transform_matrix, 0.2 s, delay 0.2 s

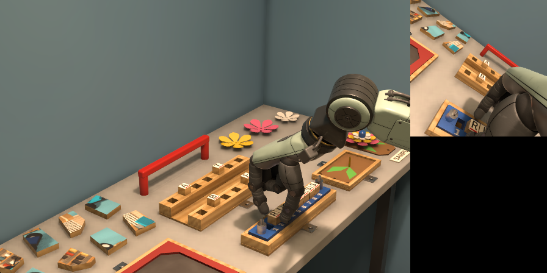R 473 228 53, 0 0 -100, 99 15 0, 12, tips 19 34 148, 21 78 150, 8 53 81, -13 50 72. Camera -258 982 670, 71 -57 -41, -63 -77 0
matrix: -0.147 0.989 0.000 0.473 0.989 0.147 -0.004 0.228 -0.004 -0.001 -1.000 0.053; gripper: 0.012; thumb: 0.019 0.034 0.148; index: 0.021 0.078 0.150; middle: 0.008 0.053 0.081; ring: -0.013 0.050 0.072

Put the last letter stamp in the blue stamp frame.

matrix: -0.146 0.989 -0.001 0.500 0.989 0.146 -0.004 0.210 -0.004 -0.001 -1.000 0.078; gripper: 0.013; middle: 0.007 0.052 0.088; ring: -0.013 0.049 0.079
